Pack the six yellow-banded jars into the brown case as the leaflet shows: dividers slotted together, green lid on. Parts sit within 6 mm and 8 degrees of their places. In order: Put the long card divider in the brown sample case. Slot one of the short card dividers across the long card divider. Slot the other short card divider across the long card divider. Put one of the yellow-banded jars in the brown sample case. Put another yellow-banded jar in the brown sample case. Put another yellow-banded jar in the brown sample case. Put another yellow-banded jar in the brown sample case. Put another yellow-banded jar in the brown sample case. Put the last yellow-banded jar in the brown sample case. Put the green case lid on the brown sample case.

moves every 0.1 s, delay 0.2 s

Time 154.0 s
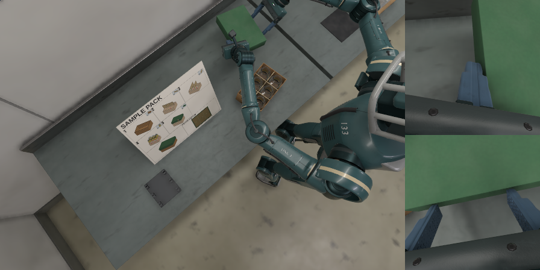C577 R559744437444577470453500588090e660708429 L526748417478562575596501527000e548717301

B496502490
B495503488
B494503487
B493503485
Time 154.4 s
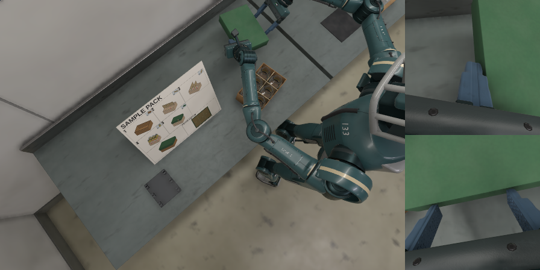C577 R564744438444577471455500589090e664708427 L530748418480562576597501525000e549717302

B493504484
B493504483
B493504483
B493504484
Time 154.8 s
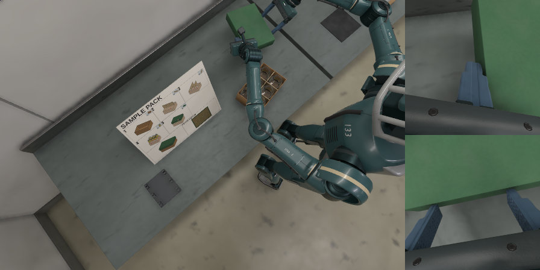C577 R572744439442577474459500591090e672708423 L537748421483562577598501520000e551717303

B493504485
B493503486
B494503487
B496502489
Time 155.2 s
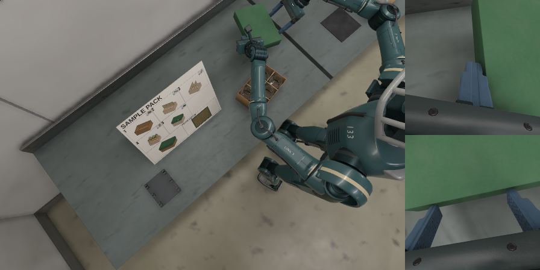C577 R580744439441577477463500593090e680708418 L545748423487562577599501516000e553717305

B497502492
B498501495
B498501497
B496502491
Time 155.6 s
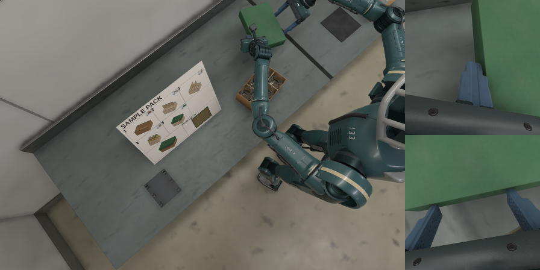C577 R585744439441577478466500594090e684708416 L549748424489562578599501513000e554717306

B489506475
B482510458
B478512450
B479511453
